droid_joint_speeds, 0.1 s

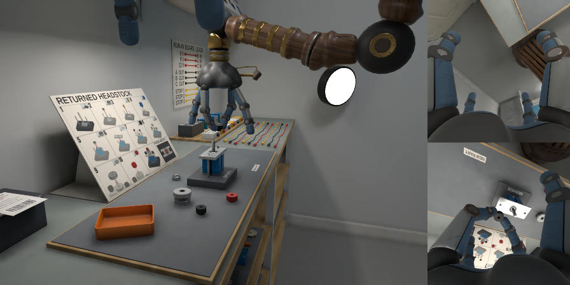R joints 15 4 9 103 -1 -107 -79, 524 -434 172, 0 0 -100, 57 82 0, 17, tips 0 -18 179, 115 0 177, 0 18 179, -115 0 177. L joints -66 62 96 120 -63 -99 37, 559 206 368, 0 0 -100, 0 -100 0, 195, tips 0 110 179, 110 0 179, 0 -110 179, -110 0 179. Torso joints 681. Base. Camera 412 435 322, 14 -96 -23, -99 -15 0

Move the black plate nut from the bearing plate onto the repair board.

[0.18, 0.04, 0.15, -0.38, -0.04, 0.32, -0.07, 0.99, 0.000, 0.000, 0.000, 0.000, 0.000, 0.000, 0.000, 0.000, 0.000, 0.000, 0.000, 0.000, -0.01, 0.00, 0.00, 0.00, 0.00, 0.00, 0.01, 0.00, 0.000, 0.000, 0.000, 0.000, 0.000, 0.000, 0.000, 0.000, 0.000, 0.000, 0.000, 0.000, 0.001, 0.000, 0.000, 0.00]
